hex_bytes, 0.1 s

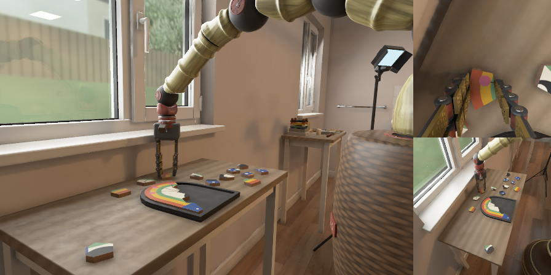R -143 259 1011, 0 100 0, 100 0 -1, 38. Camera 289, 0 13 99, 100 -2 0

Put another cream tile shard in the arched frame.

7F58057CD7FB80881DC05
